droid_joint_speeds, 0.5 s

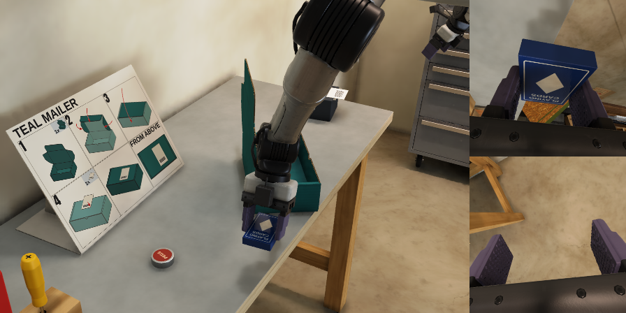R joints -33 3 61 106 49 -68 137, 102 -585 151, 47 -14 -87, -27 -96 1, 94. L joints -4 80 -61 106 29 -53 -25, 175 547 109, -4 34 -94, -99 -13 0, 57. Torso joints 635. Base. Camera -205 1327 778, 43 -75 -50, -86 -50 1

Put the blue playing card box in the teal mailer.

[0.00, 0.00, 0.00, 0.00, 0.00, 0.00, 0.00, 0.00, 0.00, -0.25, 0.02, 0.36, -0.10, -0.57, 0.42, 0.50, 0.000, 0.000, 0.000, 0.000]
